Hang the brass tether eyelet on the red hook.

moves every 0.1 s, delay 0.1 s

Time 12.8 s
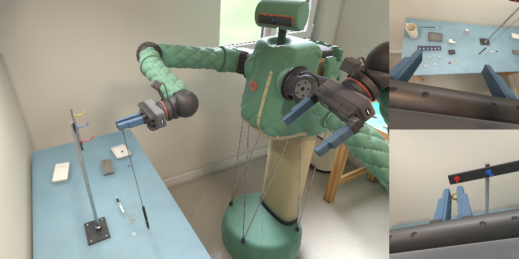C529 R444597429411510455454499589012e452583574 L554575375425564485478497597110e665642398

hold
R501498502
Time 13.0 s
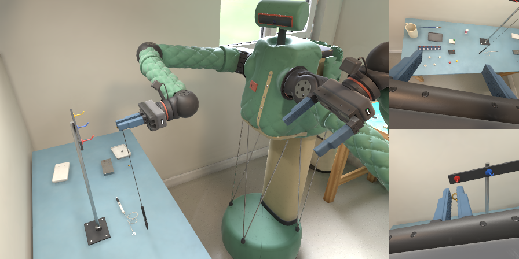C529 R444597429411510455454499589012e452583574 L554575375425564485478497597110e665642398

hold
hold
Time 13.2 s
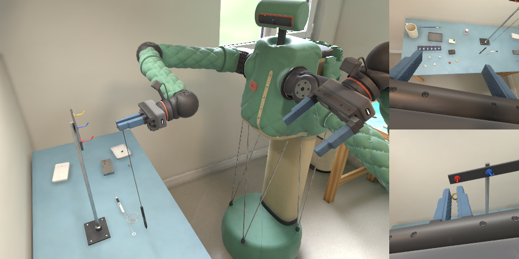C529 R444597429411510455454499589012e452583574 L554575375425564485478497597110e665642398

hold
hold
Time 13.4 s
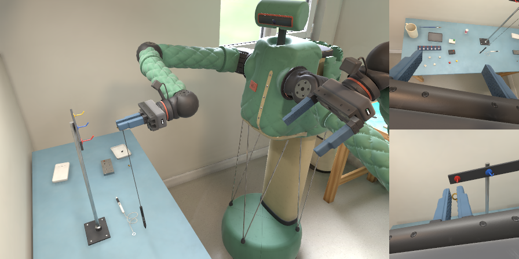C529 R444597429411510455454499589012e452583574 L554575375425564485478497597110e665642398

hold
hold
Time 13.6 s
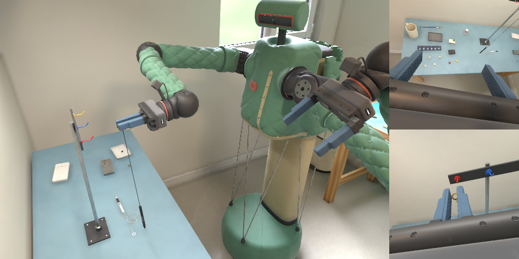C529 R444597429411510455454499589012e452583574 L554575375425564485478497597110e665642398

hold
hold
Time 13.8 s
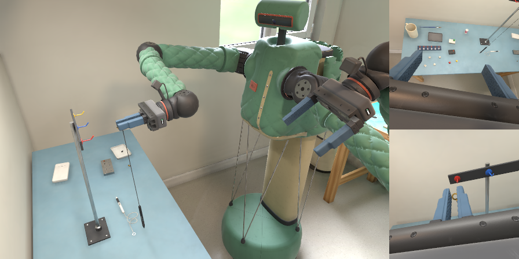C529 R444597429411510455454499589012e452583574 L554575375425564485478497597110e665642398

hold
hold
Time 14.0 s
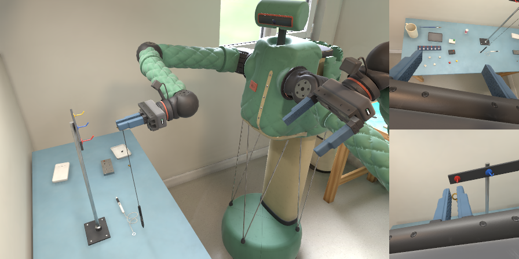C529 R444597429411510455454499589012e452583574 L554575375425564485478497597110e665642398

hold
hold
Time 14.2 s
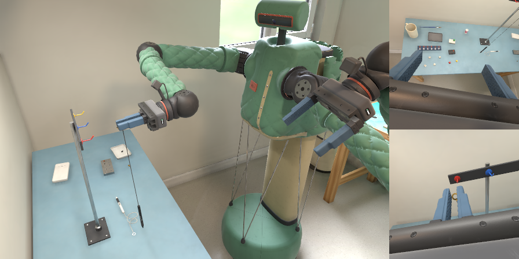C529 R444597429411510455454499589012e452583574 L554575375425564485478497597110e665642398

hold
hold
